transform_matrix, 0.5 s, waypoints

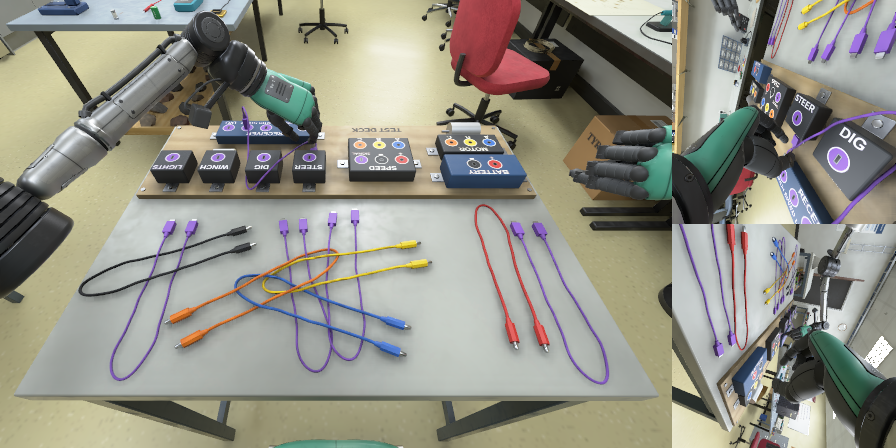R 476 -345 132, 80 21 -56, -26 97 0, 12, tips 15 27 124, 15 66 125, 7 43 74, -10 40 66, -21 39 60. L 663 65 56, 42 -12 -90, 29 96 1, 9, tips 15 -30 124, 15 -63 126, 7 -44 74, -10 -40 66, -21 -39 59. Base. Head 0 40. Camera 162 0 399, 64 0 -77, 0 -100 0
right matrix: -0.540 -0.256 0.802 0.476 -0.145 0.967 0.211 -0.345 -0.829 -0.003 -0.559 0.132; gripper: 0.012; thumb: 0.015 0.027 0.124; index: 0.015 0.066 0.125; middle: 0.007 0.043 0.074; ring: -0.010 0.040 0.066; little: -0.021 0.039 0.060
left matrix: -0.863 0.287 0.416 0.663 0.261 0.958 -0.119 0.065 -0.432 0.006 -0.902 0.056; gripper: 0.009; thumb: 0.015 -0.030 0.124; index: 0.015 -0.063 0.126; middle: 0.007 -0.044 0.074; ring: -0.010 -0.040 0.066; little: -0.021 -0.039 0.059
base: 0.000 0.000 0.000
head: 0.000 0.697

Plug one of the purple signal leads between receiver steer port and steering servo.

right matrix: -0.540 -0.256 0.802 0.476 -0.145 0.967 0.211 -0.344 -0.829 -0.002 -0.559 0.132; middle: 0.006 0.043 0.074
left matrix: -0.863 0.286 0.416 0.664 0.260 0.958 -0.119 0.065 -0.433 0.006 -0.902 0.045; gripper: 0.006; thumb: 0.015 -0.032 0.124; index: 0.015 -0.060 0.126; middle: 0.007 -0.044 0.073
head: 0.003 0.695
